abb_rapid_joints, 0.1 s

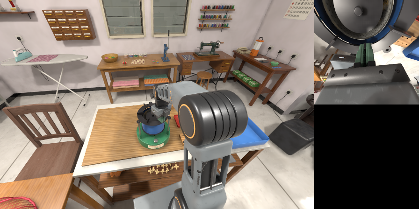R joints 4 10 111 0 60 -25, 457 -26 247, 0 0 -100, 37 -93 0, 4. Torso joints 506. Base. Camera 21 140 744, 73 -24 -64, -31 -95 0
MoveAbsJ [3.6,9.6,110.5,-0.2,59.8,-25.1], vmax, fine, tool0;
g_MoveTo 3.8;
Set_torso [506.5];
Set_base [0.0,0.0,0.0];

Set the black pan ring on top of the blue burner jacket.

MoveAbsJ [3.6,9.9,110.7,-0.2,59.3,-25.6], vmax, fine, tool0;
g_MoveTo 21.8;
